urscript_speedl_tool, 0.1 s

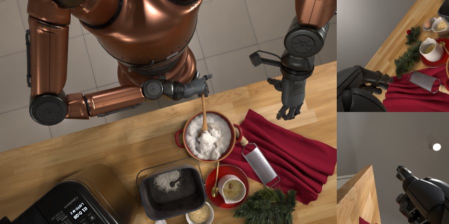R 137 918 110, 62 72 -31, 76 -46 46, 0, tips 46 84 65, 19 39 47, 4 37 44, -10 35 39. L 278 677 69, 0 100 0, -26 0 96, 81, tips 13 10 103, 18 -89 104, 3 -89 105, -11 -90 102. Camera 1866, 0 100 5, 100 0 0

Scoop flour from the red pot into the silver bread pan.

speedl(in_tool([-0.114, -0.014, -0.088, -0.04, 0.01, 0.04]), a=5) # right
rq_move(255) # right
set_thumb([0.000, 0.000, 0.000]) # right
set_index([0.000, 0.000, 0.000]) # right
set_middle([0.000, 0.000, 0.000]) # right
set_ring([0.000, 0.000, 0.000]) # right
speedl(in_tool([0.000, 0.000, 0.000, 0.00, 0.00, 0.00]), a=5) # left
rq_move(0) # left
set_thumb([0.000, 0.000, 0.000]) # left
set_index([0.000, 0.000, 0.000]) # left
set_middle([0.000, 0.000, 0.000]) # left
set_ring([0.000, 0.000, 0.000]) # left
